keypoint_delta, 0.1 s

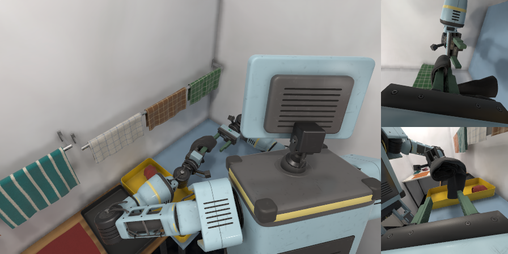R 149 890 784, -70 11 -71, -71 0 70, 59. L 94 840 727, 55 3 83, -17 98 7, 6. Base. Camera 1099, 2 70 72, 100 -2 0

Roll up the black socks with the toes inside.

R500500500503500497497500503 L499500501498494501505506496 B500500500
